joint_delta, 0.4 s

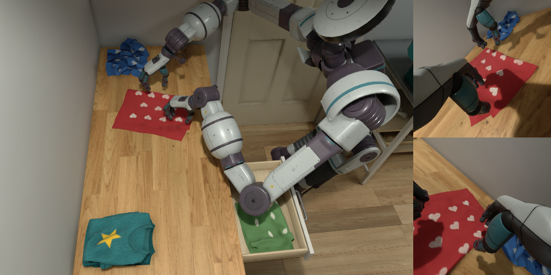R joints 104 63 -86 105 58 -53 40, 772 -304 890, 0 0 -100, 98 20 0, 56, tips 21 20 153, 30 96 154, 6 96 154. L joints 72 20 -57 113 26 -82 37, 668 -118 858, 6 -4 -100, -87 49 -7, 54, tips 21 -21 153, 30 -95 155, 6 -96 154. Torso joints 425. Base. Camera 719 898 2019, -11 -60 -79, -99 11 5

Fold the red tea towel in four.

R500500500500500500500501t500500500 L489463498487416412609499t500500500i500501500m500500500 B500500500
